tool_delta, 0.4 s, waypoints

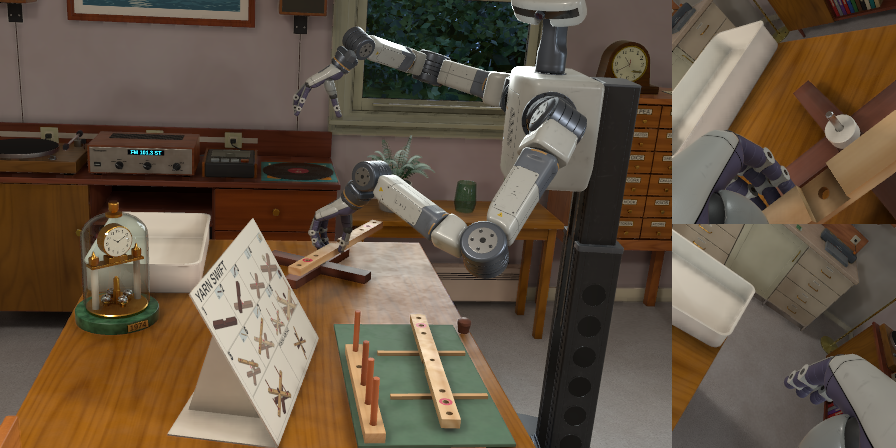R -33 384 2232, 0 100 0, -100 0 4, 96, tips 15 -12 123, 21 106 124, 4 106 125, -13 107 122, -28 104 102. L 23 638 1827, 1 100 0, 85 -1 -52, 27, tips 15 -26 124, 21 -68 125, 4 -68 125, -13 -67 121, -28 -65 109. Base. Camera 747, 1 30 95, 100 -5 0

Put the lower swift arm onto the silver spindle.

R500500500500500500500 L550382495501504535485t501477493i500514496m500505498r500503499l500500500 B500500500
